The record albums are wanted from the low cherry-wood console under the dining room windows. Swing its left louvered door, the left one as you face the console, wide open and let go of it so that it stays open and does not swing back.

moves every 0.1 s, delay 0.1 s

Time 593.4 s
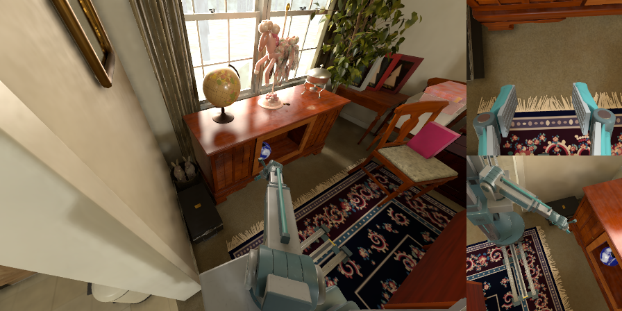C546 R552723415479590537588500548058e558664370 E480545

R501508510502500502500
R503517523504500503500
R506530541507500505500
R507539556509499506500
R508544566510499507500
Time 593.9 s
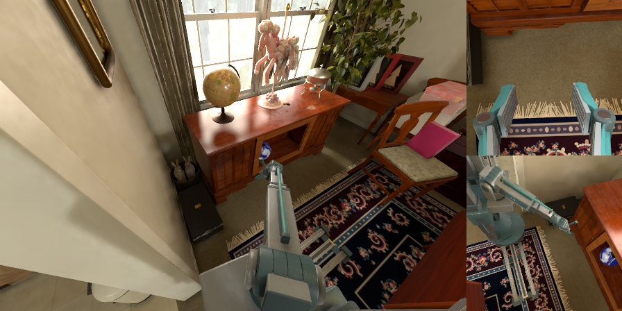C545 R552727420477589540588501548058e560668374 E480545

R508545572510500506500
R508545574510500505500
R508544574509501504500
R507540567508500503500
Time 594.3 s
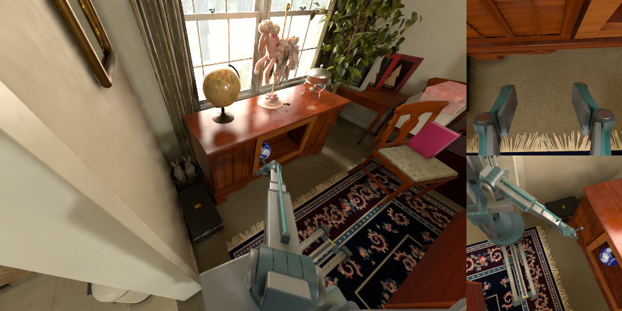C546 R555741441471582549587501549058e566684391 E480545

R505535559506500502500
R503528546505500502500
R502521535
R501513521
